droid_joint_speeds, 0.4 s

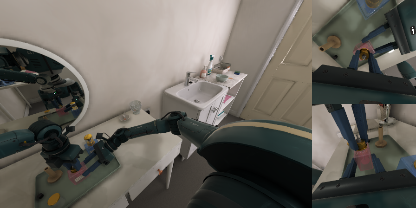R joints 60 25 -92 67 -22 44 -106, 489 40 45, -6 95 -30, 100 6 0, 44. L joints 94 19 -109 85 -85 73 -159, 488 64 92, 0 0 -100, -69 -73 0, 26. Torso joints 382. Base. Camera 98 -56 550, 65 -53 -55, -63 -78 0

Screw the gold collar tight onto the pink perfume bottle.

[0.00, 0.00, 0.00, 0.00, 0.00, 0.00, 0.00, 0.69, 0.00, 0.00, 0.00, 0.00, -0.01, 0.01, -0.17, 1.00, 0.000, 0.000, 0.000, 0.000]
